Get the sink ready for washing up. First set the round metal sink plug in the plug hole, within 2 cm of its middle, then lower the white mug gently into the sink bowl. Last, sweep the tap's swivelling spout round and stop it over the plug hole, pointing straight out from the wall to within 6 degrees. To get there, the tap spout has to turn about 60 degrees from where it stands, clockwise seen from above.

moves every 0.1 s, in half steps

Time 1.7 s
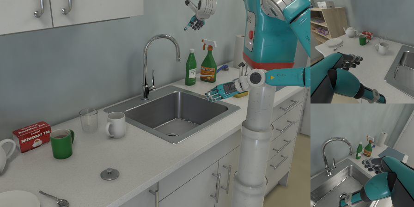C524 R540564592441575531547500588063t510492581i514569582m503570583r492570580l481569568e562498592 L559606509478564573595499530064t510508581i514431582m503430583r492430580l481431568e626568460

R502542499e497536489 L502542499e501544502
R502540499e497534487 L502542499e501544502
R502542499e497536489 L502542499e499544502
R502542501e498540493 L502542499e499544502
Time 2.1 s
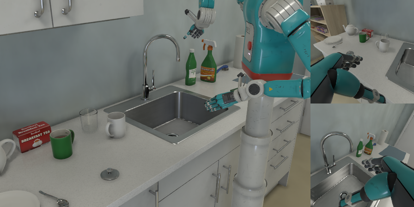C524 R540573592441575531547500588063t510492581i514569582m503570583r492570580l481569568e562506590 L559615508478564573596499530064t510508581i514431582m503430583r492430580l481431568e627577461

R502544501e497544497 L502544499e501544504
R502542499e498544499 L502544501e501544502
R502542499e498542499 L502542501e499544502
R502540499e500542500 L502540499e500542500
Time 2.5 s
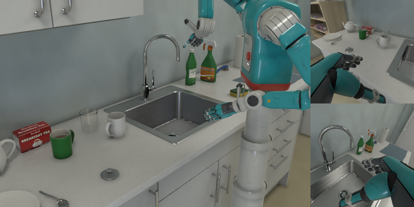C524 R540582592441575531547500588063t510492581i514569582m503570583r492570580l481569568e561515589 L559624508478564573596499530064t510508581i514431582m503430583r492430580l481431568e627586461

R502540501e500542500 L502540499e502542501
R504544501e498544499 L502542499e501544502
R502544499e496544499 L502542501e499544502
R502542499501500498500e498544499 L502542501e499542502
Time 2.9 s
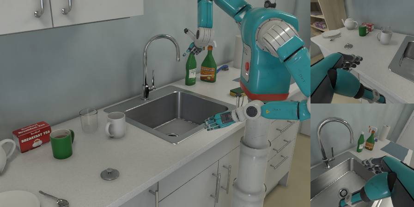C524 R540591592441575531547500588063t510492581i514569582m503570583r492570580l481569568e561524589 L559633508478564573595499530064t510508581i514431582m503430583r492430580l481431568e627595462

R502540499e498542499 L502540499e499542502
R502540499e500542500 L502540499e502542501
R502544499e498544499 L504542501e501544502
R502548501e496546499 L504546501e499544502
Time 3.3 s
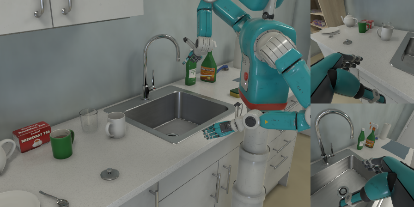C524 R540600592442575531547499588063t510492581i514569582m503570583r492570580l481569568e561533589 L559642508478564573595499530064t510508581i514431582m503430583r492430580l481431568e628604462

R502544501e498544499 L502542499e499544502
R502542499e499544502 L501542498e499544502
R502544499501500498500e498544501 L502542499e499544502
R502544501e496544499 L502542499e499544502
